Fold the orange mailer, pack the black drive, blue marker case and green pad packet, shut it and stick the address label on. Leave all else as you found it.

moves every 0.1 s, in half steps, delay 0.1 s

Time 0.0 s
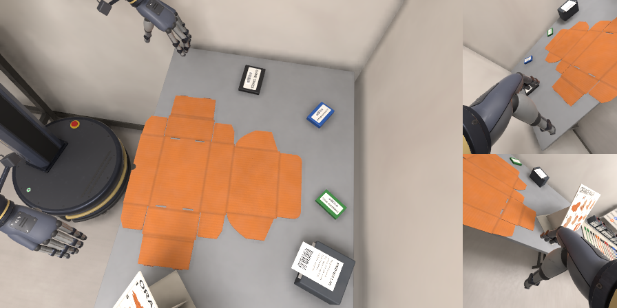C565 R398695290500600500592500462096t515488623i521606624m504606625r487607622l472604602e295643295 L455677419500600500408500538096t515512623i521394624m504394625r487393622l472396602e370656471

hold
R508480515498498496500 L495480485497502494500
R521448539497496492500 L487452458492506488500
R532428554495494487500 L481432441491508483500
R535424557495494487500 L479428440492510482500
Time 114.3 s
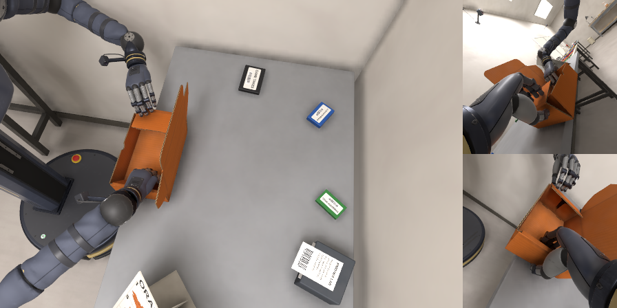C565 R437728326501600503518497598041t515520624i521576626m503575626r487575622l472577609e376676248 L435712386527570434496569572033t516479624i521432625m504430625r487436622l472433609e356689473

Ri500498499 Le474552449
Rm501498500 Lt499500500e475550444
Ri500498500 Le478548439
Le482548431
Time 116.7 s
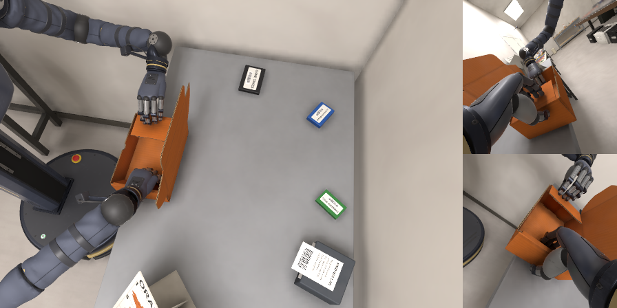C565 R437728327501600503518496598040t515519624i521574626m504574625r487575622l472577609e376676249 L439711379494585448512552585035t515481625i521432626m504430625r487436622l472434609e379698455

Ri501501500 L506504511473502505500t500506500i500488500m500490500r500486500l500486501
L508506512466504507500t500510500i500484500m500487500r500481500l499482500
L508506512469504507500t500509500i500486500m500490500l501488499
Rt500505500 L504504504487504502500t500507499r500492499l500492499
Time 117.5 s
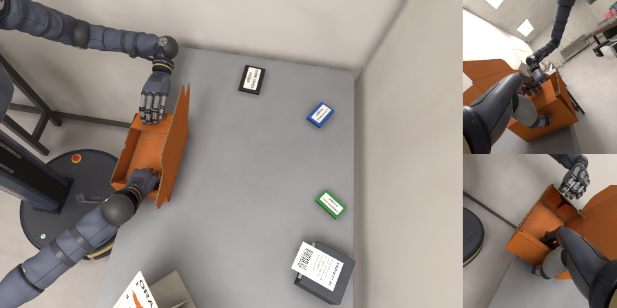C565 R437728326501600503518497598040t515519625i521574625m504575625r487575622l472577609e376676249 L440712380490578438513563577062t515492624i521415625m504415625r487415621l472412610e379700452

L500502492518500498500
L500502492517500497500
L500504492514500497500
L500504492511500497500
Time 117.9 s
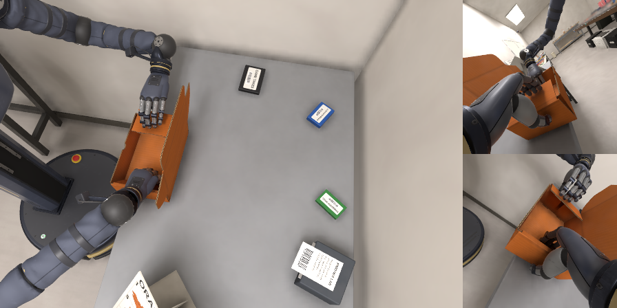C565 R437728326501600503518497598040t515519625i521574625m504575625r487575622l472577609e376676249 L440713378492586449514552585062t515492624i521415625m504414625r487415621l472412610e381698454

Ri500501500 L500502494510500498500m499500501
Rm500499500 L500502497t500499501
hold
Rm500499501 Lm500501500
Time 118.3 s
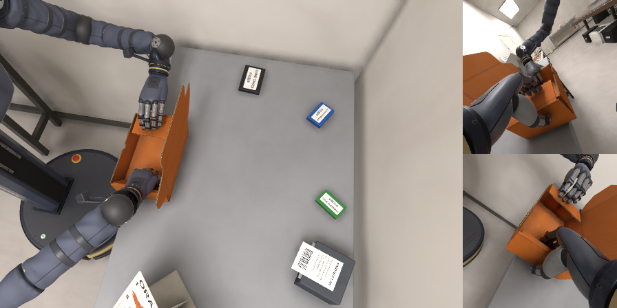C565 R437728326501600503518497598040t515519625i521574625m504575625r487575622l472577609e376676249 L440713378492587452514549586062t515492625i521415625m503414626r487415621l472412610e382698454

Rt499505499
Lt500496500i500503500m500502499r500506500l501506500
L503504500504500501500t501493499i500504500
Ri499500501 L504506501510500498500
L504512498520500496500t500494500i500504500m501503500r500503500l500502499
L501520496527500495500t500494500i500505500m501504500r500504500l500503500
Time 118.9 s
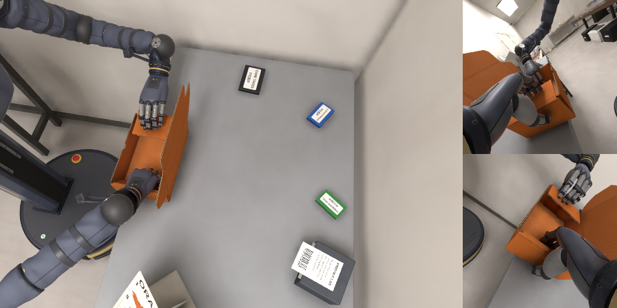C565 R437728327501600503518497598040t515519624i521574626m504574625r487575622l472577609e376676249 L440714378493590457515544589056t516488624i521418625m504416625r487420621l473419610e383697455

Rt500506499 L500526494530500495500m500505500l500503500
L501532496532500495500i499505500
L500534497531500496500t500497500
Ri500501500 L501534499528500496500t500495500i500505500m500504500l500503500
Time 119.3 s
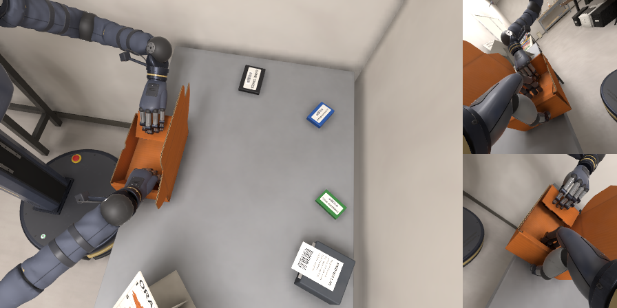C565 R437728327501600504518496598040t515519624i521574626m504574626r487575622l472577609e376676249 L441719378497597478516522596046t516483624i521422625m504420625r487424621l473422609e387695455

L501530501524500495500t500495499i500505499m500504500l500505500
Rm500499499 L502526504520500496500t500495499i500505499m500504500l500505500
Ri501500499 L502516504t500496499i500505500m500504500l500504500
L501506501504500498500t500497500i500504500l500503500
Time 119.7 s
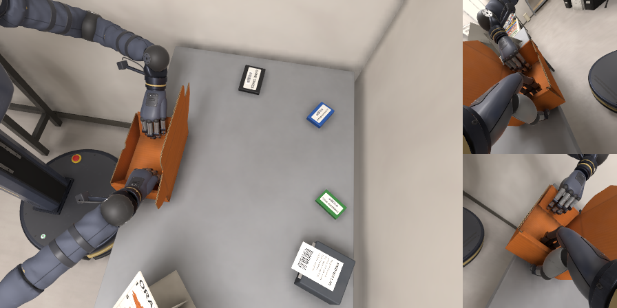C565 R437728326501600504518496598040t515519624i521575626m504574625r487575622l472577609e376676249 L441725379499600494516506598037t516477624i521426625m504425625r487424621l473427609e389694454

Li500504500m500503500l500503500
Rm501499500 Lt500497500i500504500m500503500l500503500
R501500501500500500500i500499501 Lt500495499i500505499m500503499r500501500
Rt501505500m500499501 Lt500493499i500506500m500504500l500502500
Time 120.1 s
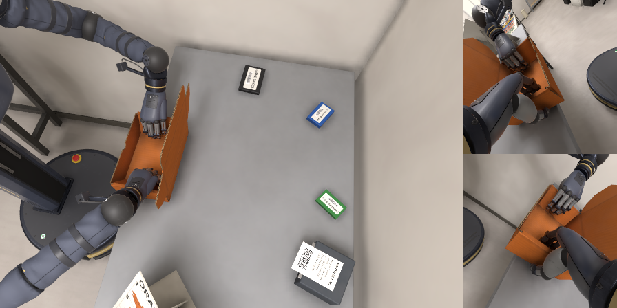C565 R437729326501600503518497598040t515519624i521575625m504575625r487575622l472577609e376676249 L441725379499600495516505599031t516475624i521429625m504428625r487424621l473431609e389694454

Lt500492498i500506499l500502500
R500502500 Lt500491498i500506499m500503500r500501500
Lt500489498i500506499m500504499l500503500
Rt500505499 Lt501488498i500507499r500501500
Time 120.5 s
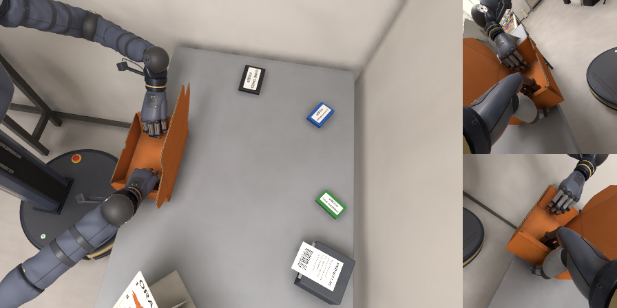C565 R437728327501600504518496598040t515520625i521575626m504575626r487575622l472577609e376676249 L441726379499600495516505599026t516473623i521433625m504431625r487425621l473433609e389694454

R499506499 L500504497503500500500t501487497m500504499r500502500
R497510497i500499500 L498508496506500500500t501485496i500507498m500504499l500502500
R497512497499500501500 L499512499506500500500t501484496i499508498r500502500
R497512497 L499514501t501483495i499509498m500504499r500502500
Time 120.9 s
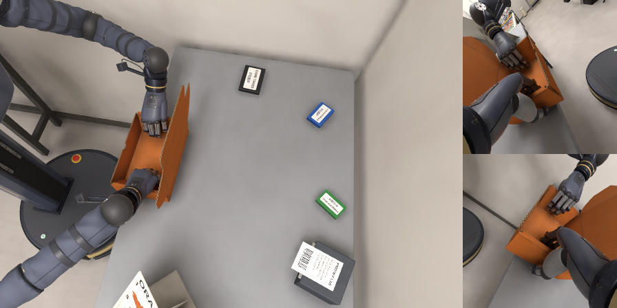C565 R437728326501600504518496598040t515520624i521575626m504575626r487575622l472577609e376676248 L441726379500600497516503599023t516472624i521434625m504433624r487427621l472436609e390694454

L500514503t502482495r500502500
L500514506t502481494i500510497m501505499r500502500
Ri500498499m500498499 L502512507t502481494i500511497r500502500
L500512508t502480494i500512497r500502500l500502499
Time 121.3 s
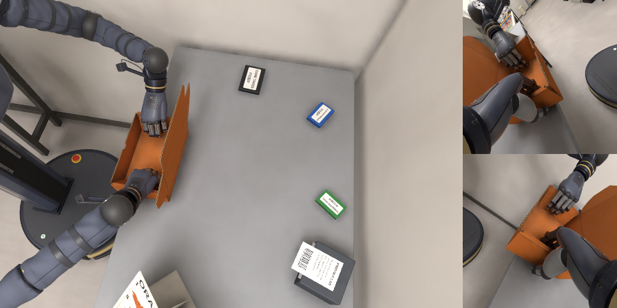C565 R437728326501600504518496598040t515520624i521575626m504575626r487575622l472577609e376676248 L441726380500600497516503599022t516471623i521434625m504433625r488430621l472436610e390693454

Rt501503500 L500512508
Ri501496500 Lt502479493i499514496m500508498r500503500
Li499516495
Lt502478492m500509497r500503499
Rm500497500 Lt503477491i499517495r500503499
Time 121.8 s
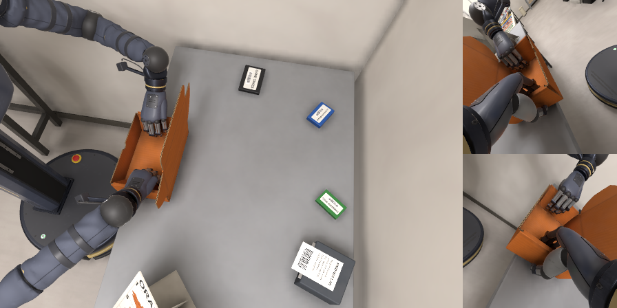C565 R437729326501600504518496598040t515520624i521576625m504575625r487575622l472577609e376676248 L441726380500600497516503599022t516470623i521433625m504432625r487432621l472436609e390693454

Rt501502500i500495500 Lt503476491
Lt503475490i500518494m500509497
Ri500495500
Rm501497500
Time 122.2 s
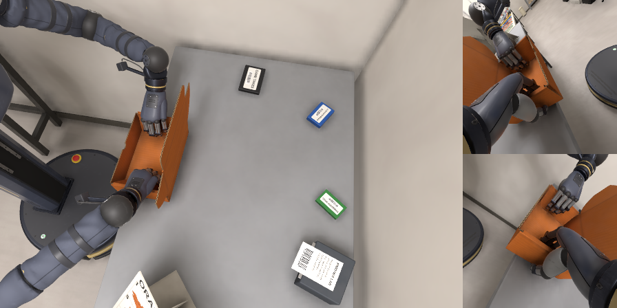C565 R437728326501600504518496598040t515520624i521575625m504575625r487575622l472577609e376676248 L441726380500600497517503599021t516469623i521433625m504432625r487432621l472436609e390693454

Rt501502500
hold
Rt502502500
Ri500495500
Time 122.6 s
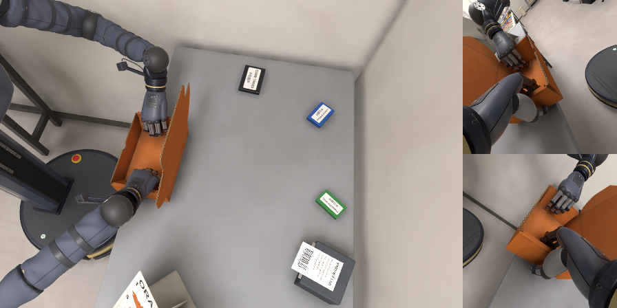C565 R437728326501600504518496598040t515520625i521575626m504574625r487575622l472577609e376676248 L441726380500600497516503599021t516469623i522434625m504433625r487432621l472436609e390693454

hold
Ri500495499m500498500
Rt501502499
hold
